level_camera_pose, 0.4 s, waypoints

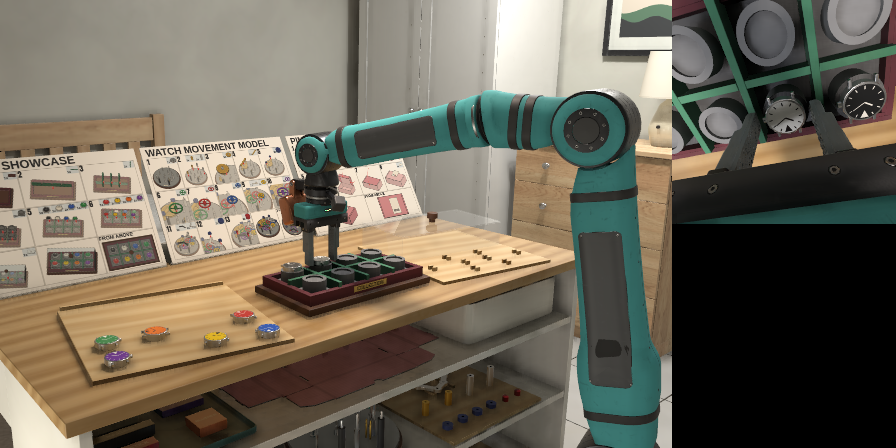R -29 416 1420, 1 100 0, -77 0 -64, 54. Base. Camera 485, 0 23 97, 100 -1 0
R493604605501600500423500436054 B500500500

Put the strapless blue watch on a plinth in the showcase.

R493601605501600500423500436054
